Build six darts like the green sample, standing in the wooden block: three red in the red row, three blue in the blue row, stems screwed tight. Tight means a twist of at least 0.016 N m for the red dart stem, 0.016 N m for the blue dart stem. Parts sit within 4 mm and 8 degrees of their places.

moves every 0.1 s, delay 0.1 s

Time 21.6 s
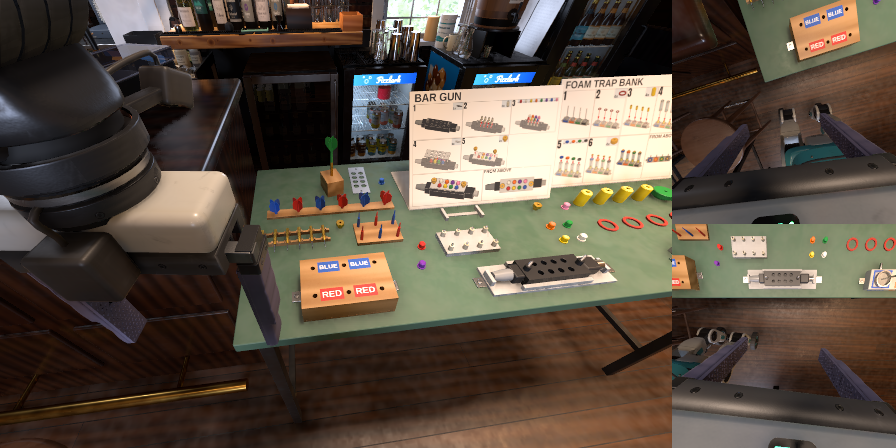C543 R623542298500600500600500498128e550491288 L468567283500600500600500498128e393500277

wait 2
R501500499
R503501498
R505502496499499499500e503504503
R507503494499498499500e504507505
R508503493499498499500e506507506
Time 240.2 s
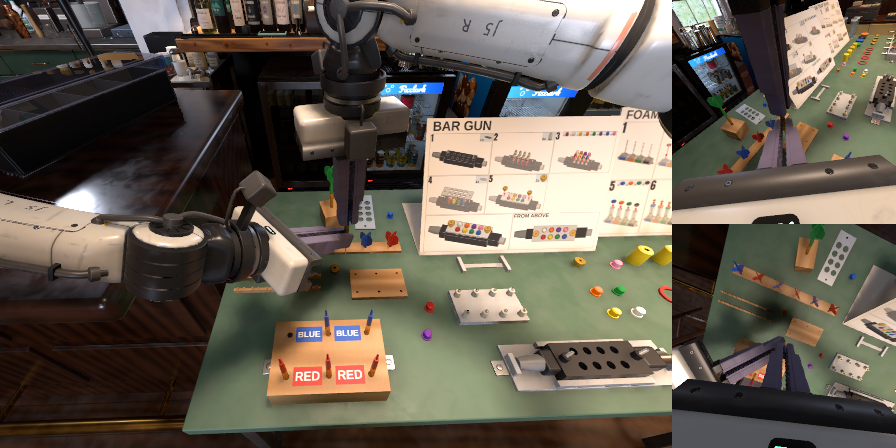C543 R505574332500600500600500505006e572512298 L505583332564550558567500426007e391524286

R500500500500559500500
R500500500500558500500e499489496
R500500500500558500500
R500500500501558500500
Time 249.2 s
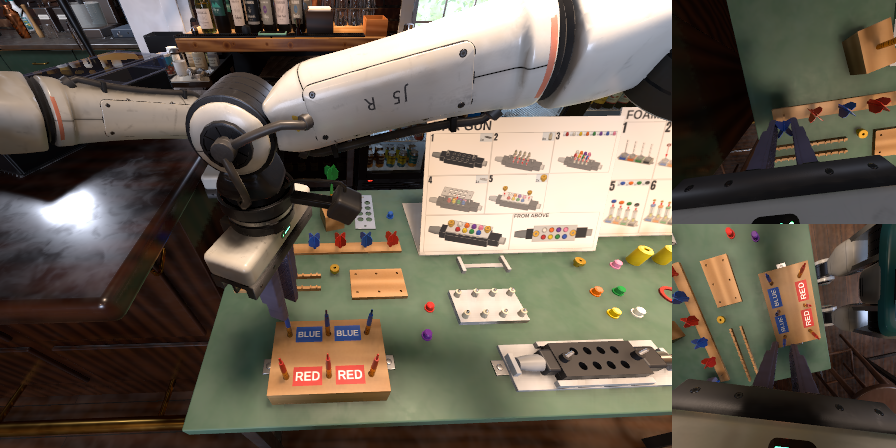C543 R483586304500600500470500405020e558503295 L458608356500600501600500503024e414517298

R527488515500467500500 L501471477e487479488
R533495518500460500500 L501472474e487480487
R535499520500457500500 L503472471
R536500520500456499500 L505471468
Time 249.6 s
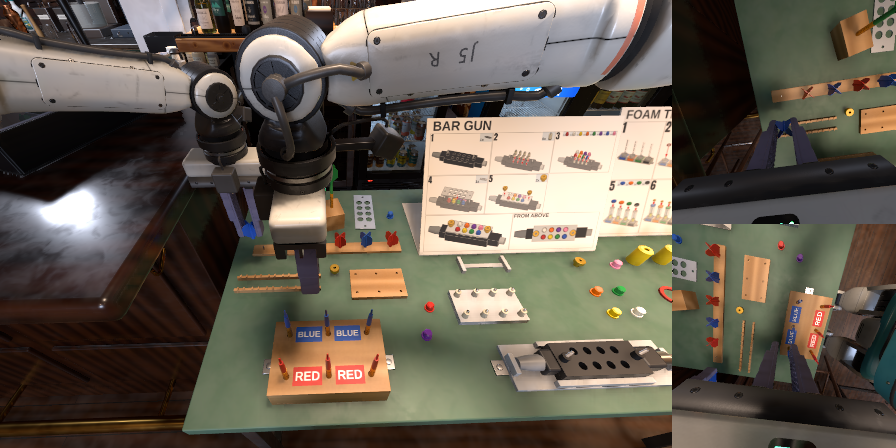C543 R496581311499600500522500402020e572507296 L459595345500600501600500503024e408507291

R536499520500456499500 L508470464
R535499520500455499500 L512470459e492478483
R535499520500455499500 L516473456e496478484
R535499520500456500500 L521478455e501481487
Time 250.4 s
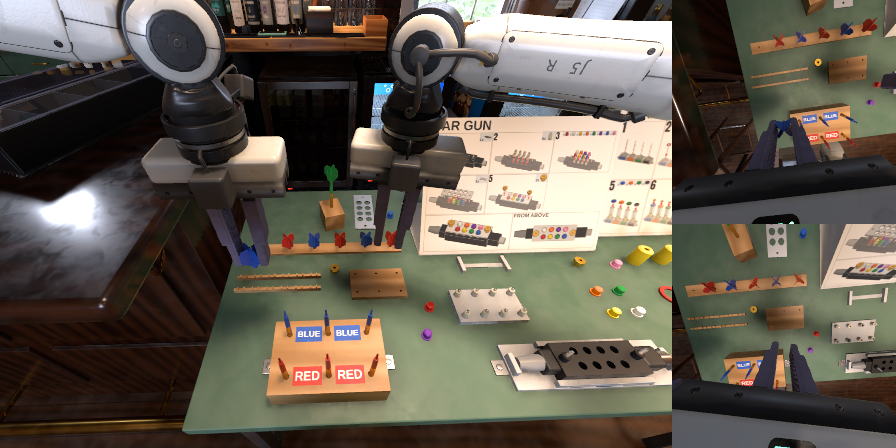C543 R523582328500600500599500486020e590517295 L473576312500600501600500503024e406492281

R480517538501491499500 L518509481
R472520541501496500500 L510509490
R468521541 L504507496
R468522539
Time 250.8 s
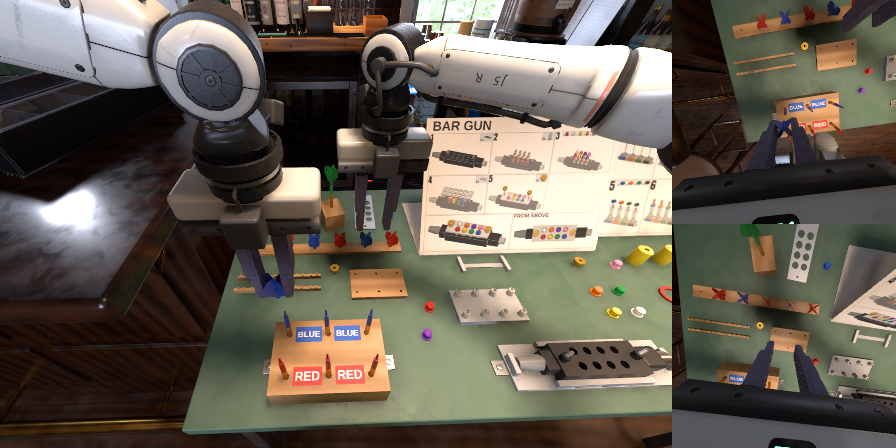C543 R514589347500600499600500504036e570524302 L481580303500600500600500503024e412490283

R473523532
R480525524
R487524516
R493521508
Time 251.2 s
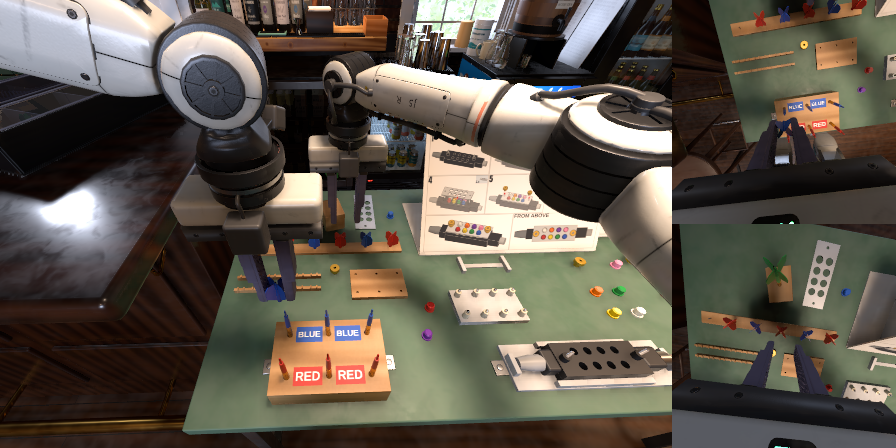C543 R504600359500600499600500504036e552532302 L481580303500600500600500503024e412490283

R497514503
R499507501
hold
hold
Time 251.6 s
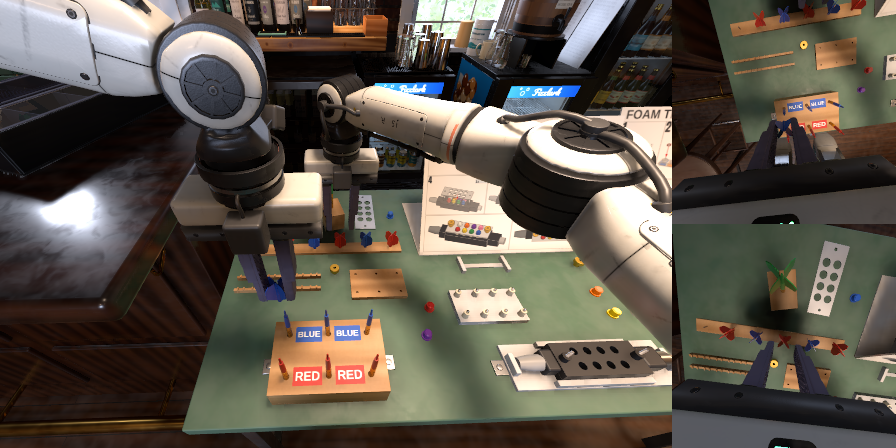C543 R503605360500600500600500504036e551534302 L481580303500600500600500503024e412490283

hold
R500501500 L500503500
R500503500 L500506501
R501508501 L501511502
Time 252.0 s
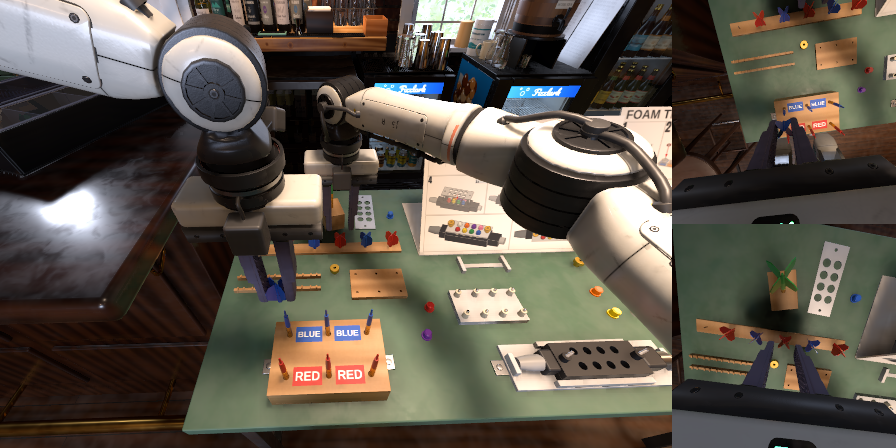C543 R503606360500600500600500504036e551534303 L482582303500600500600500503024e412491284

R501511501 L501514502
R500513500 L500514502
R499514500 L500513501
R500514501 L500511500
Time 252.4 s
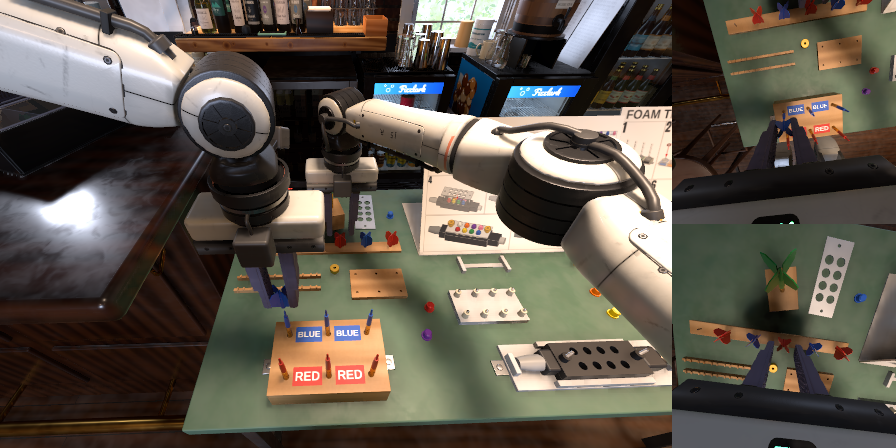C543 R503611361500600500600500504036e551537302 L482588304500600500600500503024e414493286

R500513500 L500508500
R500512500 L500506500
R500511500 L500504500
R500509500 L500502500
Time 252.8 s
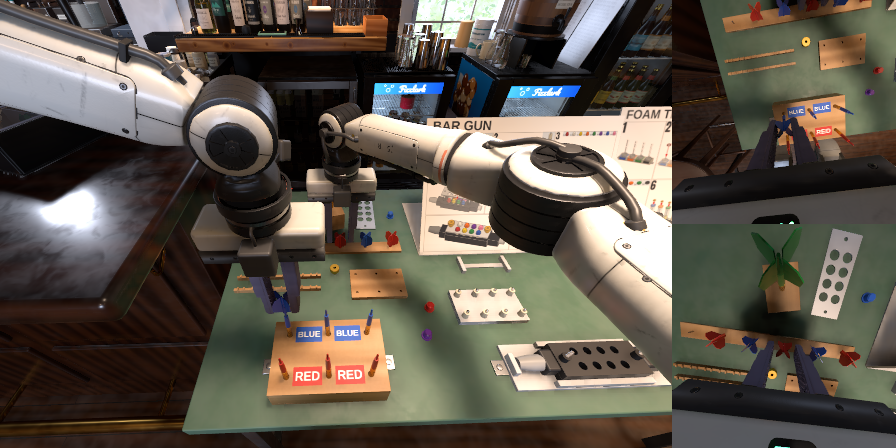C543 R503617361500600500600500504036e550540302 L482591304500600500600500503024e414494287

R500507500 L500501500
hold
hold
R500500500500500500464
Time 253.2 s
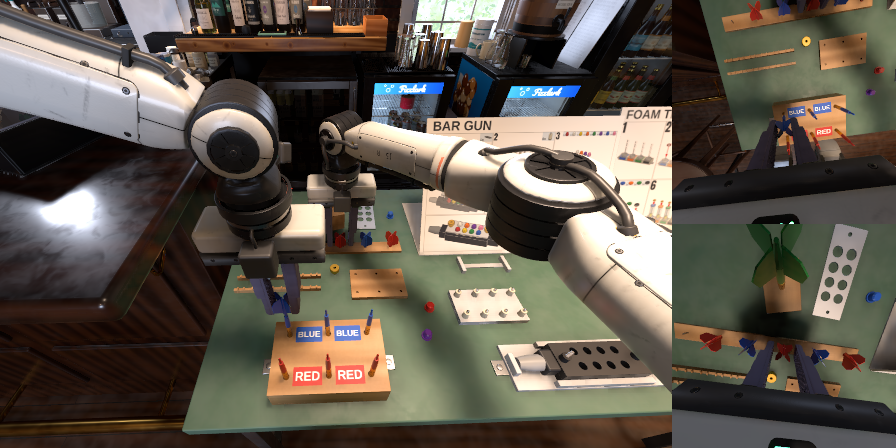C543 R503619361500600500600500504036e550541302 L482591304500600500600500503024e414495287

hold
hold
hold
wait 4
R500497500 L500500500500503500500
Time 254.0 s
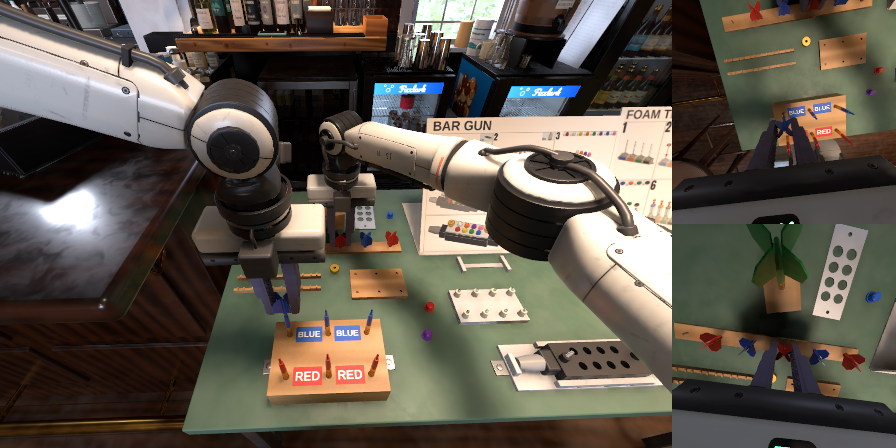C543 R503619361500600500600500504024e550541302 L482591304500600500600500503024e414495287

R500493500 L500501500500507500500e502499500
R500488500 L500502499500513500500
R500484500 L500502499500519500500
R500484500 L500502499500525500500
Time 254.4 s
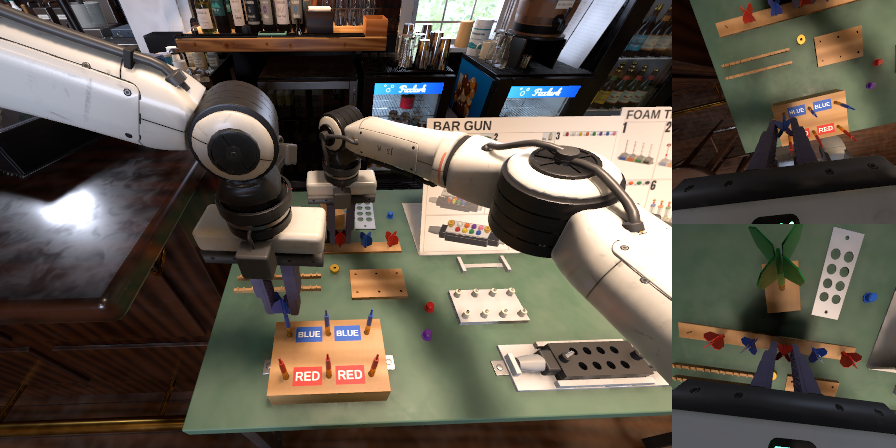C543 R503615361500600500600500504024e550539302 L482591303500600500599500488024e414496288

R500486500 L500503499500528500500
R500492500 L501503499500527500500
L501503498500526501500e500505503
L501503499500522500500
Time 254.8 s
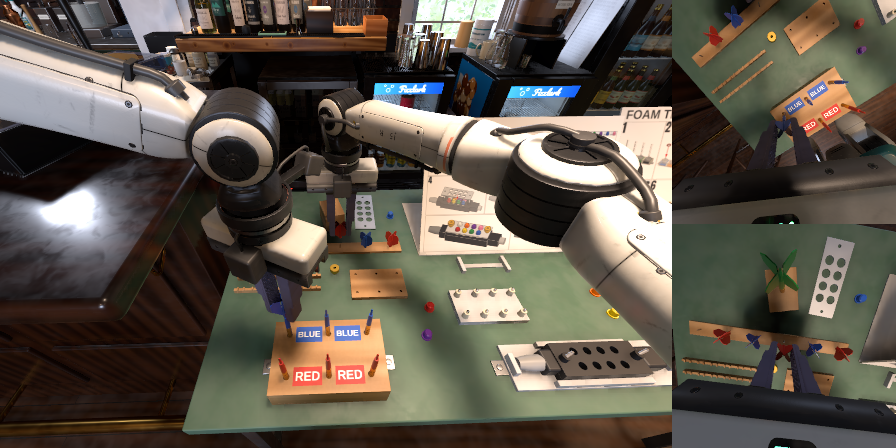C543 R503610361500600500600500504024e551537302 L482593303500600500586500449024e413499290

L500502499500518500512
L500501500500510500500
L500500500
R500500500
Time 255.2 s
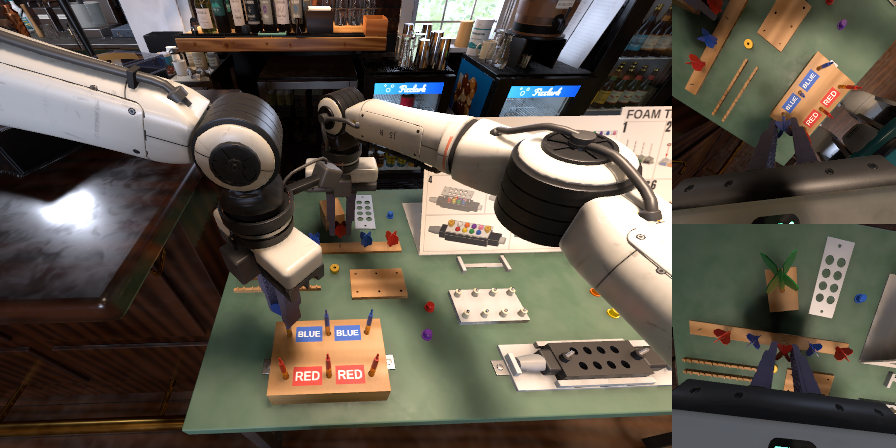C543 R503610361500600500600500504024e551536302 L482593303500600500573500432024e412501290

hold
hold
R500499499 L500499500
R502495496 L500495500
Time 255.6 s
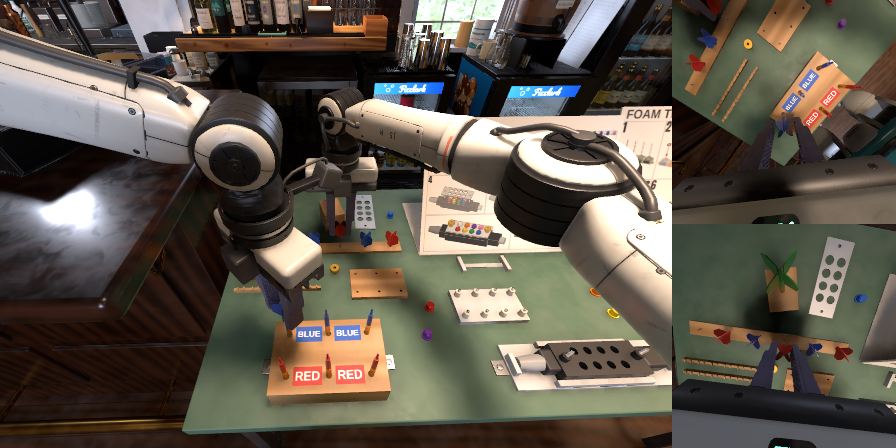C543 R503610360500600500600500504024e551536302 L482593302500600500573500432036e412501290

R505490492 L500490500
R510482484 L500482501
R514474476499500500500e536478500 L500476503500498500500e498488492
R517467469 L498475509500491500500
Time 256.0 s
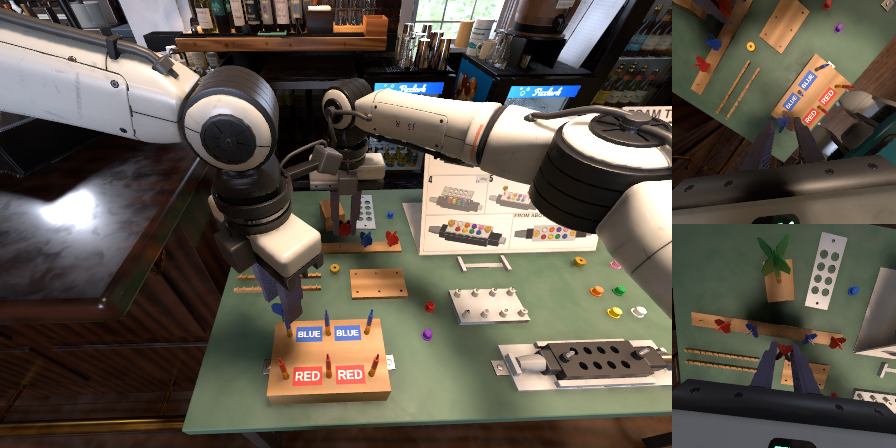C543 R507602354500600501600500504024e563530303 L482586303500600500574500433036e411498288

R518463463 L495478516500484500500
R517464460 L492487527500475500500
R515466458 L491496536500468500500
R512469456 L490503542500466500500e508501505
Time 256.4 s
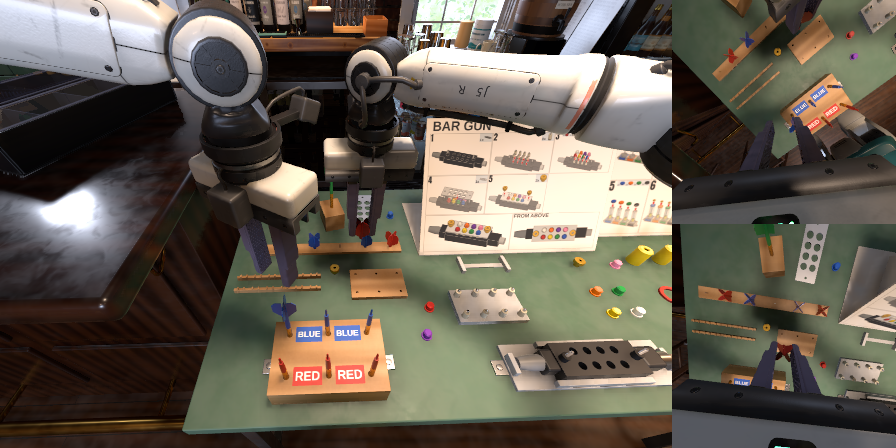C543 R514588339500600501600500504024e576522300 L479579312500600500590500457036e410496286

R507471454 L490508545500468501500e511503507
R499477453 L492512546500475500500e513509511
R491485452 L493516546501484500500
R482492451e494487498 L494520547501492500500
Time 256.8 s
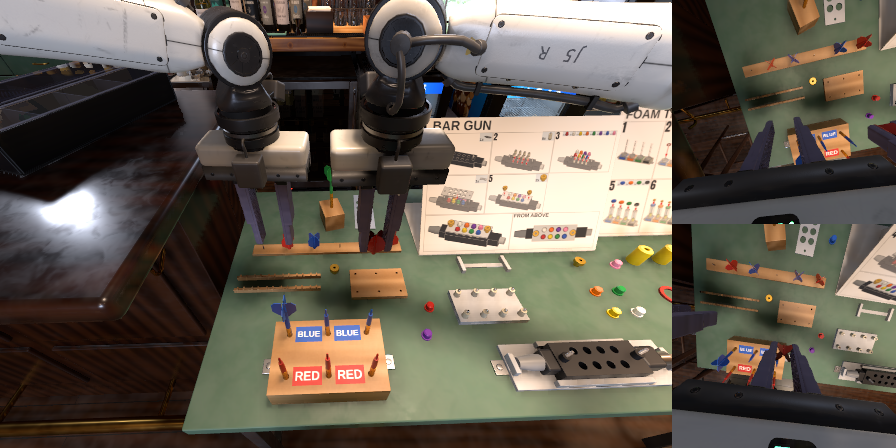C543 R514576317500600501600500504024e586513295 L475584335500600499600500501036e416500291

R476498451e485488501 L496523547
R473501452e480489502 L497525545
R473503455 L498525541
R477505463 L498525531
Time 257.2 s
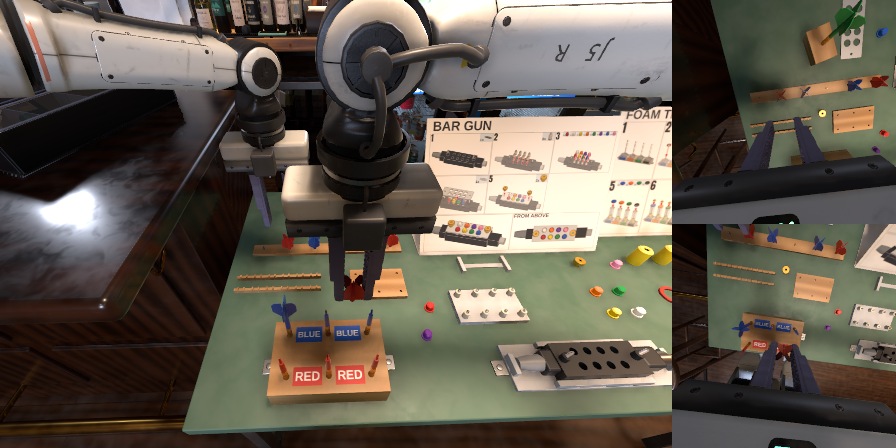C543 R503576296501600501600499504024e578508296 L473594354500600499600500504036e425511299

R483507472 L499525520
R490508484 L500523511
R495508493 L501518504
R498505497 L500510501
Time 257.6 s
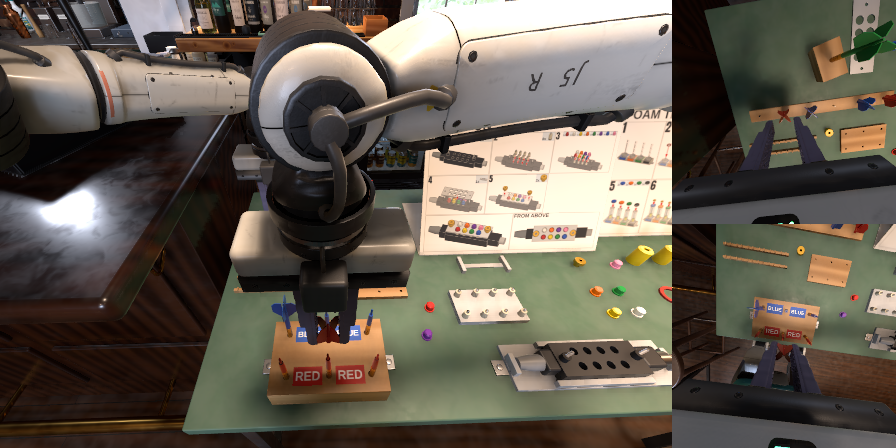C543 R498580288500600500600500504024e573508297 L473604360500600499600500503036e428519302

L500503500
hold
hold
R500503501 L500502500
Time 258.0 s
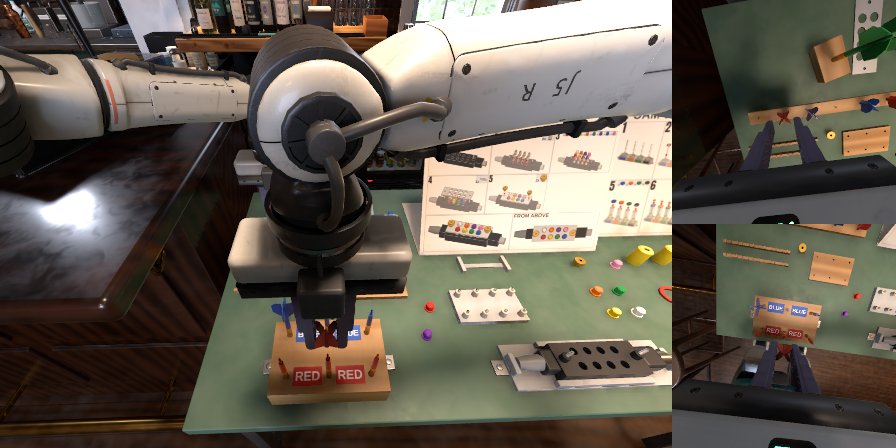C543 R498580287500600500600500504024e572508297 L473605360500600500600500503036e428519302

R500507501 L500505500
R500511501 L500508500
R500514501 L500511500e503502501
R500514501 L500513500
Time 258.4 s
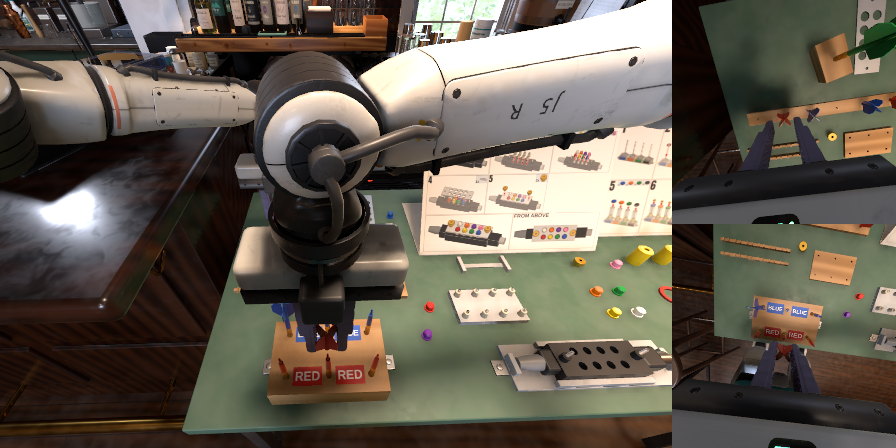C543 R498585288500600500600500504024e572510298 L473608360500600500600500503036e429520303

R500513501 L500514500
R500511501 L500514500
R500508501 L500513500
R500506500 L501512500
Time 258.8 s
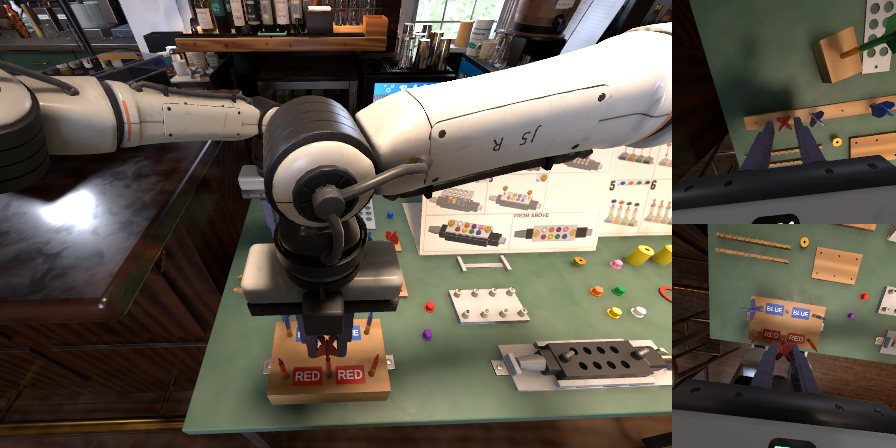C543 R498589288500600500600500504024e572513299 L473614359500600500600500503036e429523303

R500505499 L500511500
L500509500
L500507500
L500504500
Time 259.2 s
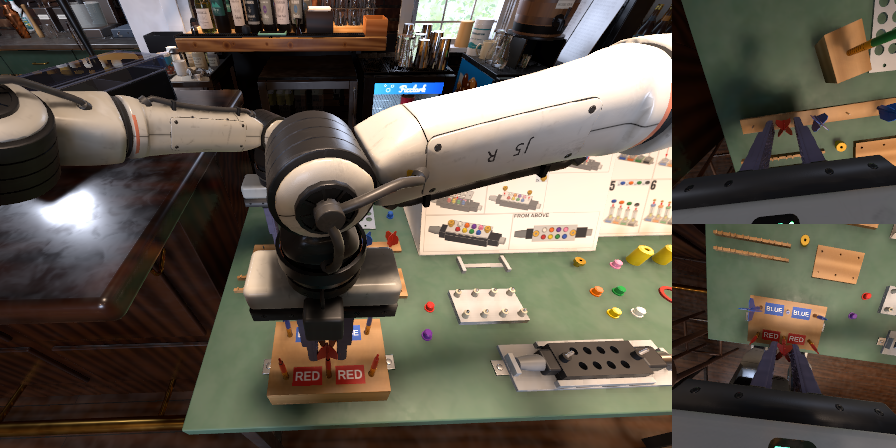C543 R498591288500600500600500504024e572513299 L473618359500600500600500503036e430525304

hold
hold
L500499500500500500464
hold
hold
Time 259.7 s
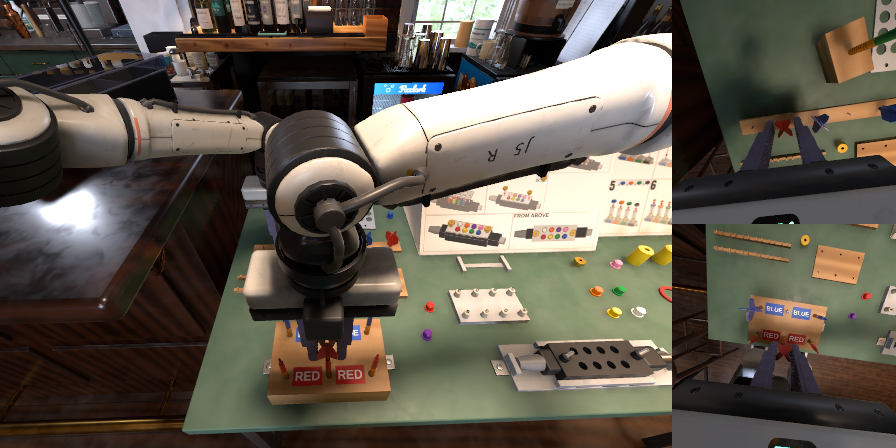C543 R498591288500600500600500504024e572513299 L473619359500600500600500503036e430526304

hold
hold
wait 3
R500500500500504500500 L500497500
R500501500500508500500 L500494500
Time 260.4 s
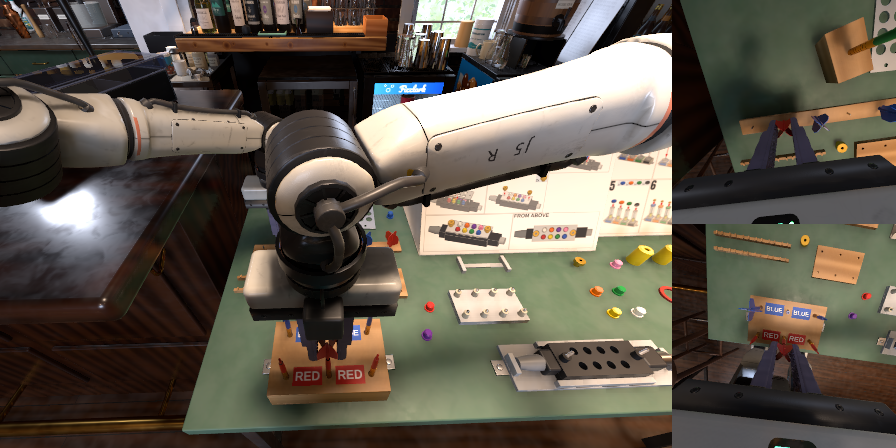C543 R498591288500600500600500503024e572513299 L473619359500600500600500503024e430526304

R500502500500513500500 L500489500
R500502500500519500500 L500485500
R500503500500524500500e499493498 L500483500
R500503500500527500500 L500485500
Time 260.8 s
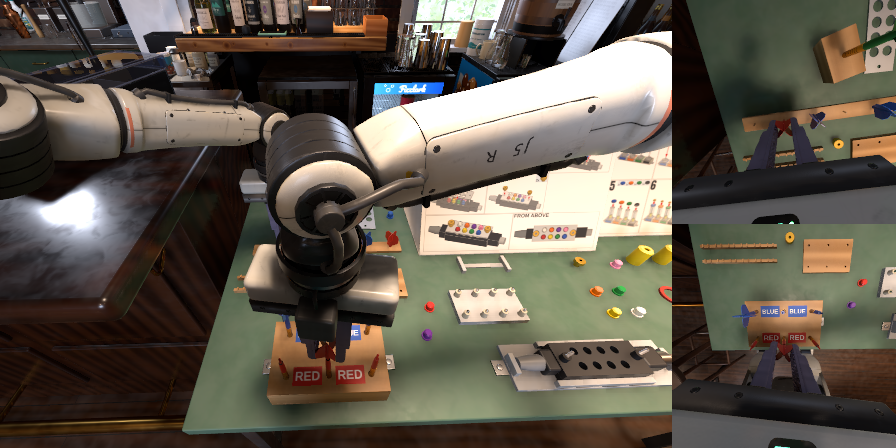C543 R498592288500600500598500479024e571512298 L473613360500600500600500503024e429523303

R500503500500528500500 L500492500
R500503500500527500500 L500498500
R500502500500523500500
R500501500500517500512
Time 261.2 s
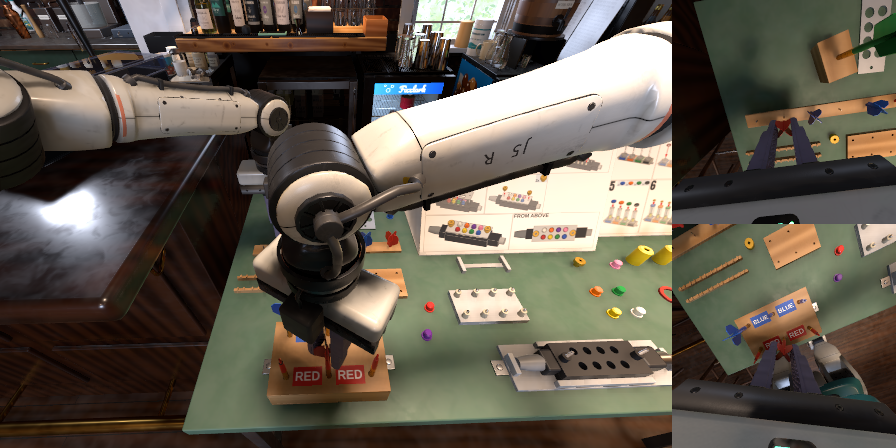C543 R498593288500600500581500441024e571510298 L473610360500600500600500503024e429522303

R500501500500509500500
hold
hold
R500499500 L500500499
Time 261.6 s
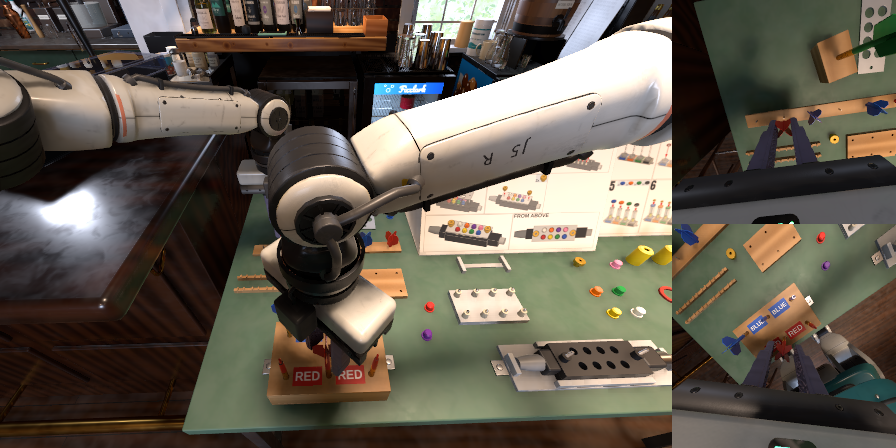C543 R498593288500600500573500432036e571510298 L473610360500600500600500503024e429522303

R500495500 L500496496
R500489500 L500490491e495487496
R501481501 L500481484
R502475503500499500500 L500473476
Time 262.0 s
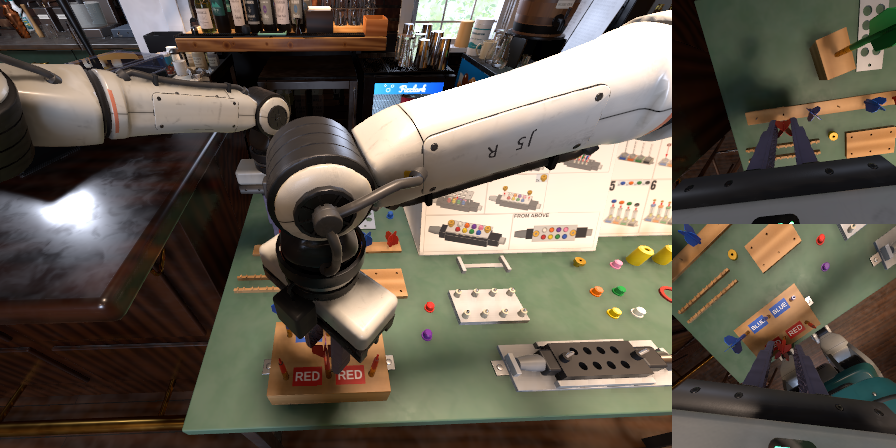C543 R498590288500600500573500432036e572508297 L473607357500600500600500503024e426516301

R507474511500494500500 L501466469
R512478520500488500500e516495495 L500464464e482469484
R519487531500482500500 L499465462
R525496541500478500500 L497466459
